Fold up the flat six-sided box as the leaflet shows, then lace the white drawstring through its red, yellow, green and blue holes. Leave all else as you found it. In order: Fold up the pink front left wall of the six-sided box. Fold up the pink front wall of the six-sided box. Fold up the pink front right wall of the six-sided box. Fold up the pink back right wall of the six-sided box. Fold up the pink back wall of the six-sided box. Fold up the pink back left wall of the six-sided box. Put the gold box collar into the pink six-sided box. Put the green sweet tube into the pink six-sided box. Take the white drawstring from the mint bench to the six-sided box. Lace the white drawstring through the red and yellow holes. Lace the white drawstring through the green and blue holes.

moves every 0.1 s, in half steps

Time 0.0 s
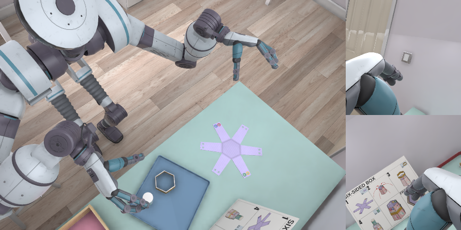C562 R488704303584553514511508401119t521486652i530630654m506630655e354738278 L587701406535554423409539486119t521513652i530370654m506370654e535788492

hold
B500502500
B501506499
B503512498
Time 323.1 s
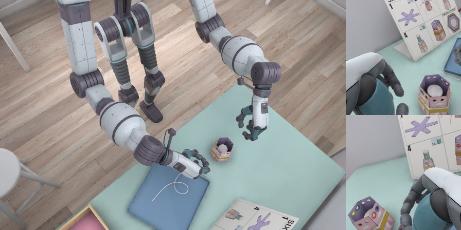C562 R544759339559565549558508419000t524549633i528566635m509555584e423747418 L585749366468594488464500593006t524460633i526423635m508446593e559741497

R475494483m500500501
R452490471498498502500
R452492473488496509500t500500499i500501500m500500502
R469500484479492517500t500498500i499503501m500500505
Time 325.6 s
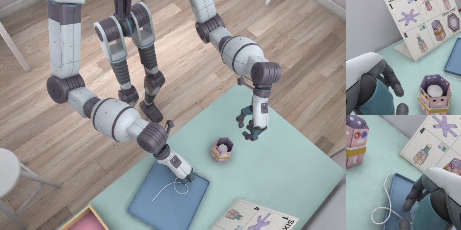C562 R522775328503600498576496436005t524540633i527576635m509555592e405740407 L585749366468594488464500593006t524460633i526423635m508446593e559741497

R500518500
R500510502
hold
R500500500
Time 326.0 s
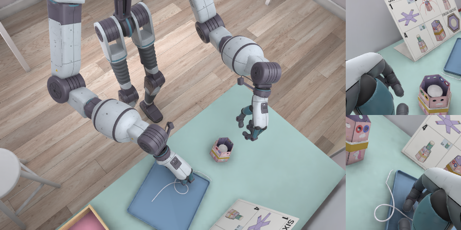C562 R522777328503600498576496435005t524540633i527576635m509555592e406740407 L585749366468594488464500593006t524460633i526423635m508446593e559741497

Rt500502500i500498500
Rt500506500i500495500
Ri500495500
Ri500495500
Rt500503500i501495500
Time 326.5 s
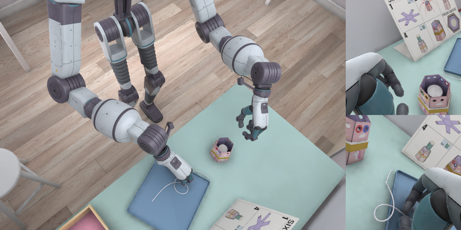C562 R522777328503600498576496435000t524545633i527571636m509555592e406740407 L585749366468594488464500593006t524460633i526423635m508446593e559741497

Rt500503500i501495500
Rt500504500i501495500
Rt500504500
Rt500504500i500495499
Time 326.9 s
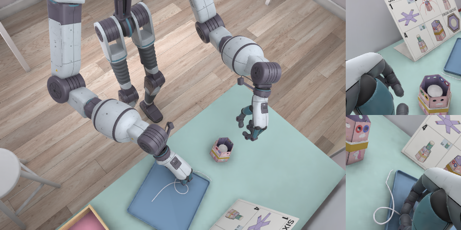C562 R522777328503600498576496435000t524549634i528566636m509555592e406740407 L585749366468594488464500593006t524460633i526423635m508446593e559741497

Rt500505499
Rt500505499
Rt500504497i501496497
Rt501507496i502493496m500500496
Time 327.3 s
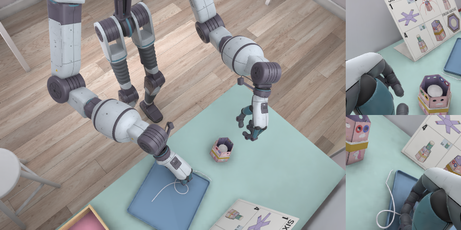C562 R522777328503600498576496435000t524550635i528565637m509555592e406740407 L585749366468594488464500593006t524460633i526423635m508446593e559741497

Rt501510494i502490494
Rm500500496
Rm500500496
R500498500m500500496
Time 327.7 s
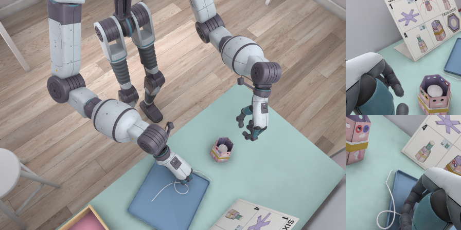C562 R522777328503600498576496435000t524550634i528565636m509555587e406740407 L585749366468594488464500593006t524460633i526423635m508446593e559741497

R502482502m500500496
R502464502m500500496
R504452504m500500496
R504452506m500500496
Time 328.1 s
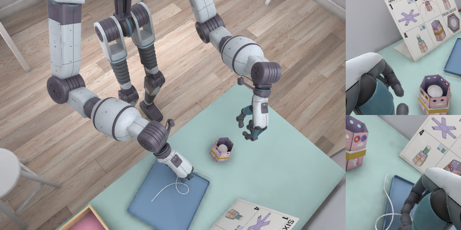C562 R523771329503600497576496435000t524550634i528565636m509555582e406740406 L585749366468594488464500593006t524460633i526423635m508446593e559741497

R507442510498506500500
R507432514496514498500m500501498
R509420519494518496500
R509414521494520496500
